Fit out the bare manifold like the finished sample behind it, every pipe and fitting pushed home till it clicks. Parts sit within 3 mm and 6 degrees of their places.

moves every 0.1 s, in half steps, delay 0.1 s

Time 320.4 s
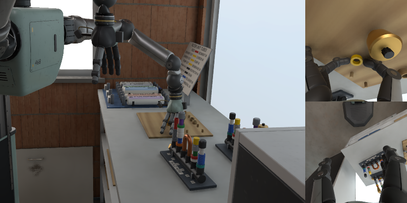C515 R464551514500600500521500598126t500425645i523574647m500574647r477574647e429465447 L533640638509599489555504584026t500524628i523397629m500481631r477399630e466528667

Lt500501501m500501500
Lt500499500i500502502m500504498r500500499
Lt500496499i500505504m500508496r500503503
L495500497t500495498i500506505m500509495r500506505
L495488497i500506505r500507505
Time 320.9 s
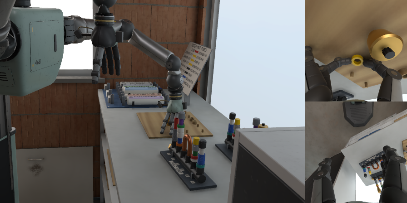C515 R464551514500600500521500598126t500425645i523574647m500574647r477574647e429465447 L533640638509599489555504584023t500524628i523400631m500483630r477402633e466528667

L497468497498500501500t500493498i500506505m500509496r500507505
L496436489498502501500i500506505r500507505
L494412477500504500500t500495499i500507505m500506498r500507504
L492408456500510500500t500496499i500507504m500506498r500506504
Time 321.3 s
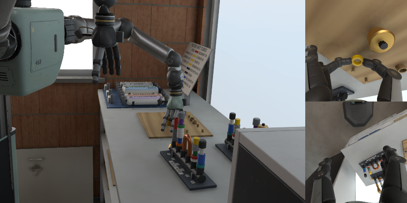C515 R464551514500600500521500598126t500425645i523574647m500574647r477574647e429465447 L533631636509599488556505583022t500523628i523407637m500483630r477410639e463524669

L492410437500518500500i500507504m500507498r500505503
L491424421501524502500t500495498i500507504m500508496r500504502
L489438411501528502500t500494498i500507504m500510496r500502501
L489450403500532500500t500495498i500506503m500508496r500502501
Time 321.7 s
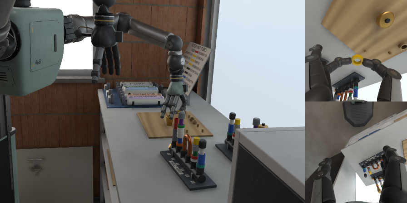C515 R464551514500600500521500598126t500425645i523574647m500574647r477574647e429465447 L531613622507599487567505574023t500523628i523415642m500483631r477417643e466519666

L488456399500534500500t500497499m500505498r500503501
L485460398500532500500i500501500r500501500
L485464398500532500500i500498499e541472446
L487464397500534500500r500498499
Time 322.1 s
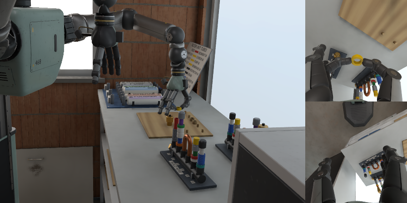C515 R464551514500600500521500598126t500425645i523574647m500574647r477574647e429465447 L529605603504599486581505558023t500523628i523420644m500483631r477419644e472515660

L487464397500532500500i500497498r500498499
L486468401500526500500
L486470408500522500500
L489478423498516501500
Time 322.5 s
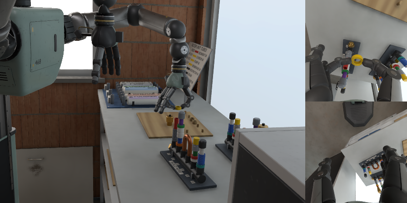C515 R464551514500600500521500598126t500425645i523574647m500574647r477574647e429465447 L527597578501599486593505536023t500523628i523417642m500483631r477417643e482509643

L491488440498512501500e519488456
L493498460
L494502477499502498500
hold
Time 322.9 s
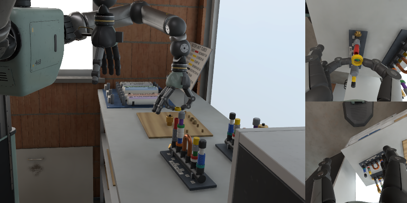C515 R464551514500600500521500598126t500425645i523574647m500574647r477574647e429465447 L525595567499599486596505529023t500523628i523417642m500483631r477417643e485507637

hold
hold
hold
L497500499
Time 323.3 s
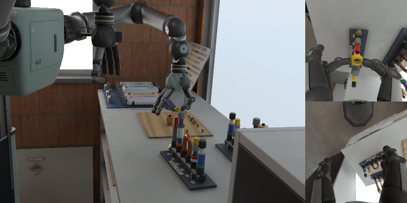C515 R464551514500600500521500598126t500425645i523574647m500574647r477574647e429465447 L525596566500599485596505529023t500523628i523417642m500483631r477417643e485507637

hold
hold
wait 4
L497508499
L497518499501500497500
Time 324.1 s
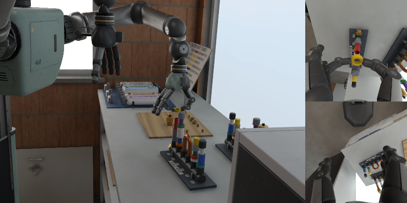C515 R464551514500600500521500598126t500425645i523574647m500574647r477574647e429465447 L525596566500599485596504529023t500523628i523417642m500483631r477417643e485508637

L497522499
L496522499501500496500
L498520501
L496516501
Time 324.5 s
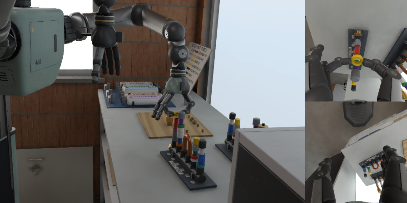C515 R464551514500600500521500598126t500425645i523574647m500574647r477574647e429465447 L525601566502599486596502529023t500523628i523417642m500483631r477417643e486510637

L497512499
L497510499
L497506499
hold
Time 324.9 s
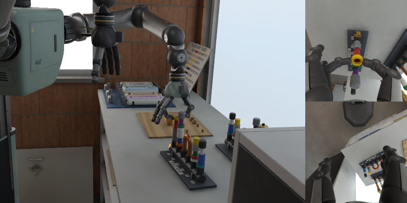C515 R464551514500600500521500598126t500425645i523574647m500574647r477574647e429465447 L525604566502599486596502529023t500523628i523417642m500483631r477417643e486512637

hold
hold
L497506499
L497516499
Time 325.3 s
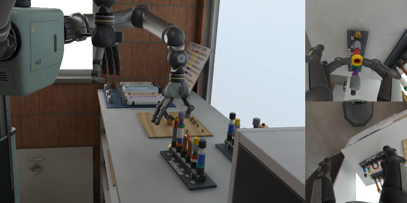C515 R464551514500600500521500598126t500425645i523574647m500574647r477574647e429465447 L525604566502599486596502529023t500523628i523417642m500483631r477417643e486512637

L498526501
L498528501
L497524499
L497518499
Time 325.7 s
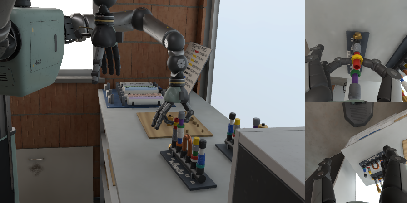C515 R464551514500600500521500598126t500425645i523574647m500574647r477574647e429465447 L525610566502599486596502529023t500523628i523417642m500483631r477417643e487515636

L498512501
L498508501
L497504499
hold
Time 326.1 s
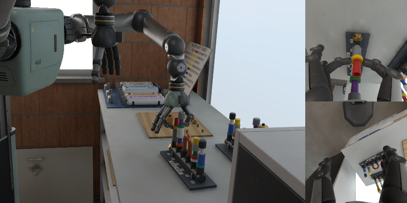C515 R464551514500600500521500598126t500425645i523574647m500574647r477574647e429465447 L525613566502599486596502529023t500523628i523417642m500483631r477417643e487516636

hold
Lt500498499i500499500m500504498
L498498501t500499500i500499500m500501500
L498496501t500501500i500501500m500499500
Li500501500
Lt500501500
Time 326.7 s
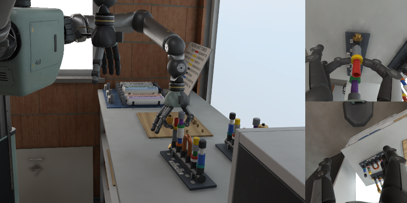C515 R464551514500600500521500598126t500425645i523574647m500574647r477574647e429465447 L525613566502599486596502529026t500524629i523417642m500481631r477417643e487516636

L496496499t500501500m500499500
L496482501t500504500m500497500
L498468507t500508500i500494497m500491500r500494496
L499458534500496500500t500509501i500487493m500490500r500488492e485476524
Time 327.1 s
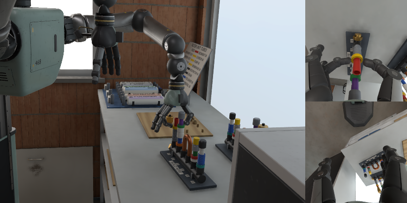C515 R464551514500600500521500598126t500425645i523574647m500574647r477574647e429465447 L525610567502599486596502529032t500527628i523416641m500478631r477416642e486515637

L498460564500490500500t500505500i500486491r500487491
L496476590499480503500t500501500i500489492r500490493
L497494606499472503500r500493495
L499508612500468500500i500497498r500495496
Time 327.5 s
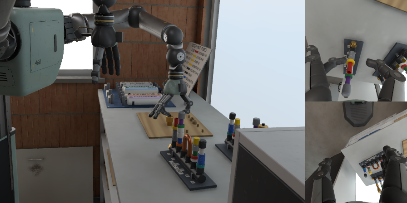C515 R464551514500600500521500598126t500425645i523574647m500574647r477574647e429465447 L525605585503599485591503542044t500532628i523403634m500471631r477402633e478513651

L498516610500466500500i500497498r500495497e452512564
L497518604501462502500i500496496
L498514602501462502500i500496496
L498516602501462502500
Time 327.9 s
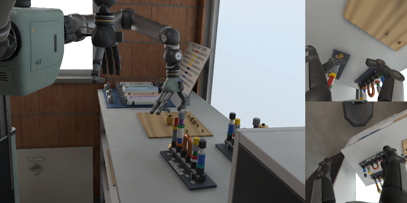C515 R464551514500600500521500598126t500425645i523574647m500574647r477574647e429465447 L525608606506599486578504562044t500531629i523401633m500470631r477398630e470516662

L496516602500462500500i500498498
L497518604500462500500
L497518606501464502500
L498522602501468502500i500495495
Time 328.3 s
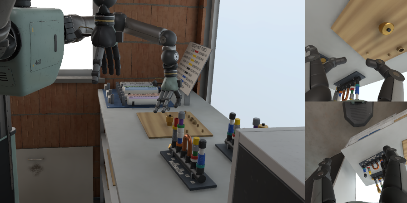C515 R464551514500600500521500598126t500425645i523574647m500574647r477574647e429465447 L525612629509599488557505582044t500531629i523403634m500470631r477398629e458521673

L498524595500472500500
L497524575500480500500
L496526558502486499500e487502506
L498522532502494499500e499502503
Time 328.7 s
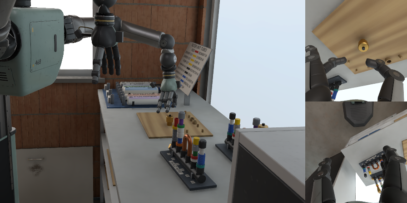C515 R464551514500600500521500598126t500425645i523574647m500574647r477574647e429465447 L525619649510599490540506591044t500531629i523402634m500470631r477398629e451524678

L498516513e502502499
L497508503
hold
hold
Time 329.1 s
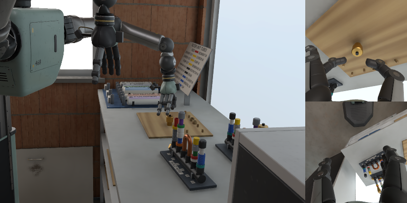C515 R464551514500600500521500598126t500425645i523574647m500574647r477574647e429465447 L525621651510599490540505592044t500531629i523402633m500470631r477398629e451524678

L497498499
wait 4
L497512497
L497528497
L497540497
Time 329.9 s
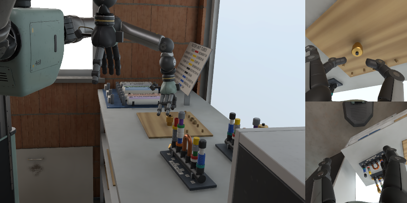C515 R464551514500600500521500598126t500425645i523574647m500574647r477574647e429465447 L525624651510599490540505592044t500531629i523402633m500470631r477398629e451525677

L497540499
L497534499
L497522499
L496508499499498498500
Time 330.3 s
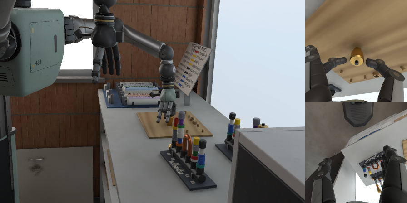C515 R464551514500600500521500598126t500425645i523574647m500574647r477574647e429465447 L525632651510599490540505592044t500531629i523402633m500470631r477398629e453527676

L496500499
hold
hold
hold
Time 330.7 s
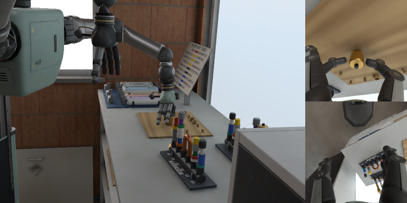C515 R464551514500600500521500598126t500425645i523574647m500574647r477574647e429465447 L525633651511599490539505592044t500531629i523402633m500470631r477398629e453527677

Lt500495500m500504499
Lt500494500m500506499
hold
Lt500496500m500505500
Lt500502500m500505500
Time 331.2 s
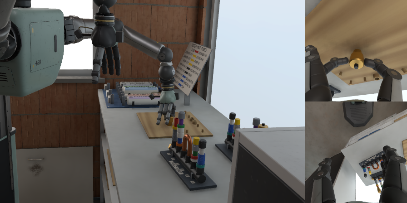C515 R464551514500600500521500598126t500425645i523574647m500574647r477574647e429465447 L525633651511599490539505592033t500526629i523402633m500476630r477398629e453527677

Lm500505500
Lt500500499m500503499
Lt500494498i500498498m500509496r500504503
Lt500489496i500501501m500514492r500506505
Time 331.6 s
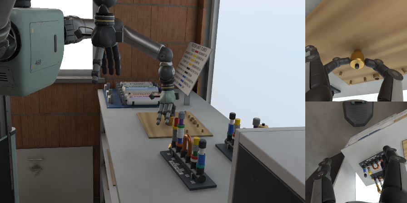C515 R464551514500600500521500598126t500425645i523574647m500574647r477574647e429465447 L525633651511599490539505592030t500527629i523403634m500480630r477399630e453527677

Lt500489495i500504503m500516491r500506505
L497490497t500487495i500505503m500517492r500506505
L499474496i500505503r500507505
L499450492500502500500i500507504r500507504
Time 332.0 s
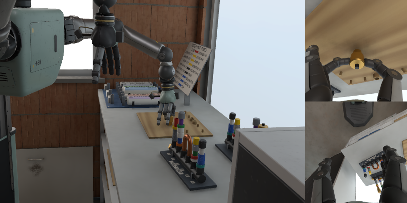C515 R464551514500600500521500598126t500425645i523574647m500574647r477574647e429465447 L525632651511599490539505592028t500525628i523408638m500480629r477405635e453527677

L498424482i500507504r500507504
L497408465500506500500i500507504m500518491r500507504
L498408444500516500500t500489495i500507504r500506504
L499422427500522500500i500507503r500506503
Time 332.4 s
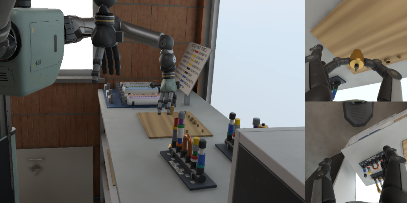C515 R464551514500600500521500598126t500425645i523574647m500574647r477574647e429465447 L525614644510599489545505589028t500525629i523416642m500480630r477415641e451523678

L500434411500528500500r500506503e534468476
L498450404501530502500i500504502r500506503
L498458398500534500500
L497464396500536500500
